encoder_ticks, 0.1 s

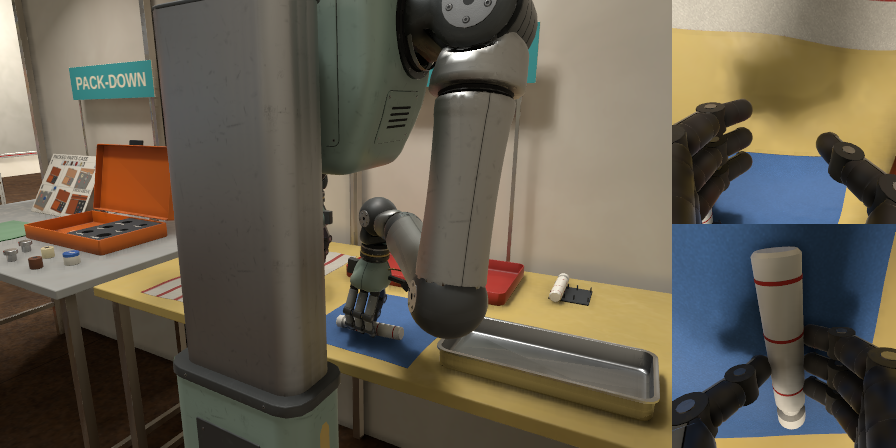R joints -15 2 -37 112 -31 -96 -113, 266 35 831, 1 11 -99, -100 0 -1, 22, tips 0 -18 144, 23 21 146, 0 21 146, -23 21 146. L joints 79 53 -111 120 -67 -20 -27, 380 251 900, 0 0 -100, 100 -1 0, 48, tips 0 34 145, 23 -32 146, 0 -32 146, -23 -32 146. Torso joints 861. Base. Camera -556 -424 1281, 81 53 -24, 54 -84 -2
1876,2068,1626,3327,1699,958,757,22,0,-18,144,23,21,146,0,21,146,-23,21,146,2950,2652,786,3412,1284,1821,1745,48,0,34,145,23,-32,146,0,-32,146,-23,-32,146,861,0,0,2048

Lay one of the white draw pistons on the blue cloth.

1883,2078,1622,3307,1699,982,766,6,0,-5,139,23,14,144,0,14,144,-23,14,144,2950,2654,786,3412,1285,1821,1744,48,0,34,145,23,-32,146,0,-32,146,-23,-32,146,861,0,0,2048
